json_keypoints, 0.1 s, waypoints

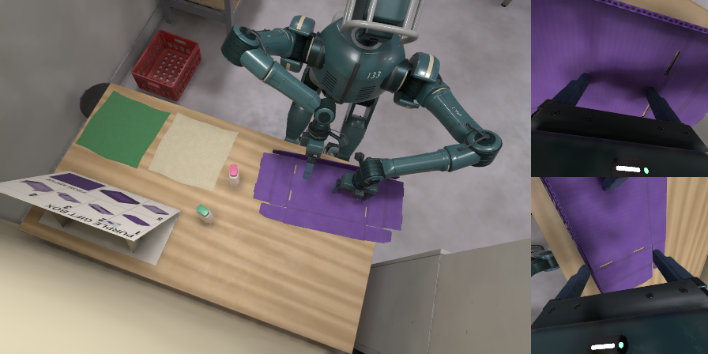R 414 -44 910, 42 5 -91, 90 9 42, 110. L 439 133 835, 3 0 -100, -12 99 0, 101. Base. Camera 867 -98 1883, -34 -6 -94, -32 94 5
{"right": {"points": [363.3, -49.6, 1019.2, 355.2, -49.7, 882.9, 472.4, -37.7, 938.0]}, "left": {"points": [436.1, 133.3, 954.8, 432.1, 193.7, 834.8, 446.3, 73.2, 834.9]}, "base": [0.0, 0.0, 0.000]}

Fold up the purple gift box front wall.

{"right": {"points": [357.3, -51.1, 1031.5, 347.6, -50.7, 895.4, 465.5, -39.3, 949.0]}, "left": {"points": [434.1, 134.4, 937.0, 428.1, 194.5, 816.8, 441.8, 73.8, 817.2]}, "base": [0.1, 0.0, 0.000]}
